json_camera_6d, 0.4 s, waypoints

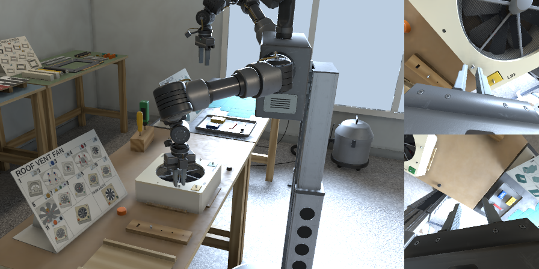R 9 -351 1990, -3 93 38, -48 -34 81, 48. L -86 182 1569, -3 93 37, 93 -11 35, 20. Base. Camera 878, 3 -93 -38
{"right": {"position": [0.009, -0.351, 1.990], "rotation": [-0.877, 0.155, -0.455, -0.480, -0.343, 0.807], "gripper": 0.048}, "left": {"position": [-0.086, 0.182, 1.569], "rotation": [-0.370, -0.358, 0.857, 0.928, -0.112, 0.355], "gripper": 0.020}, "base": [0.000, 0.000, 0.000]}

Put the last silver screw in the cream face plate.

{"right": {"position": [0.009, -0.351, 1.990], "rotation": [-0.877, 0.155, -0.455, -0.480, -0.343, 0.807], "gripper": 0.048}, "left": {"position": [-0.155, 0.247, 1.466], "rotation": [-0.378, -0.356, 0.854, 0.925, -0.116, 0.361], "gripper": 0.020}, "base": [0.000, 0.000, 0.000]}
